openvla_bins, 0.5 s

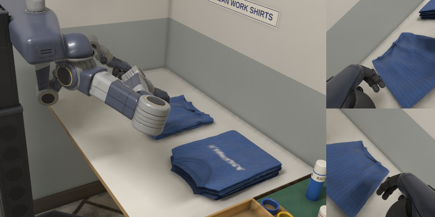R -29 13 1547, 2 83 56, 69 -42 59, 49, tips 15 16 124, 24 80 125, 6 79 125, -10 40 66, -21 39 60. L -173 -107 1749, 6 86 51, -95 21 -24, 46, tips 15 -16 124, 23 -78 126, 6 -77 125, -10 -40 67, -22 -39 59. Base. Camera 1692, 7 -88 -47

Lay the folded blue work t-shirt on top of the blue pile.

116 145 152 145 131 113 88 127 134 127 128 122 128 128 122 127 128 128 127 128 128 129 137 158 130 133 143 113 105 128 128 128 128 128 128 128 130 128 128 127 127 129 128 128 128 128 128
